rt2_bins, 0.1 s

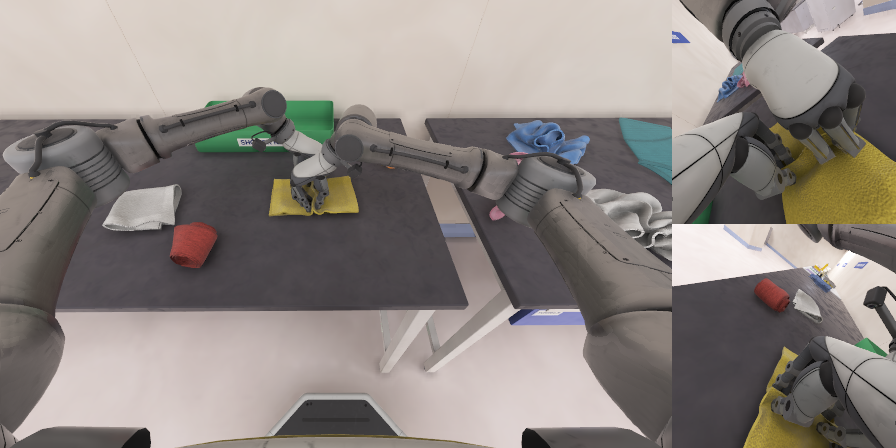R 600 68 21, 0 0 -100, 1 100 0, 5, tips 16 33 134, 26 54 136, 9 55 135, -11 54 133. L 691 65 21, 0 0 -100, 0 100 0, 4, tips 16 -37 134, 25 -57 136, 5 -58 134, -12 -56 133. Base. Head 0 49. Camera 133 0 482, 66 0 -75, 0 -100 0

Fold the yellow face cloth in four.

0 128 128 128 128 128 128 255 129 129 127 128 128 128 128 127 128 128 128 128 128 128 128 128 128 128 255 128 128 128 128 128 128 128 128 128 128 128 128 128 128 128 128 128
